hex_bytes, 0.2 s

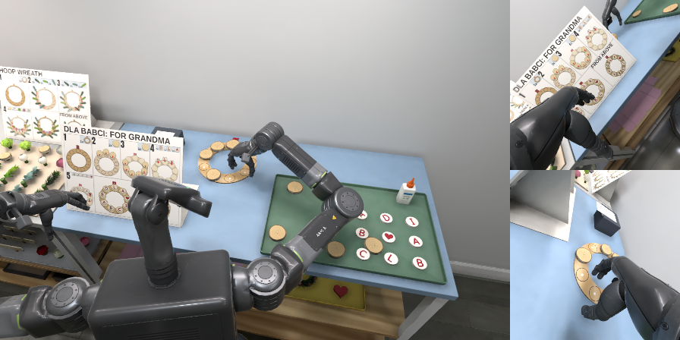R -54 815 813, 0 100 0, -81 0 58, 64, tips 15 8 125, 24 86 126, 6 86 125, -10 40 66, -21 39 59. L -537 735 531, 3 100 3, -52 4 -86, 96, tips 15 12 123, 21 -106 124, 4 -106 125, -13 -107 122, -28 -104 102. Base. Camera 880, -1 71 70, 100 1 0

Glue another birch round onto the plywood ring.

6F656880C7FD7E870E54B8008008008008008008008008008008008008008008007FF7FA802800800800000800800800800800800800800800800800800800800800800800800
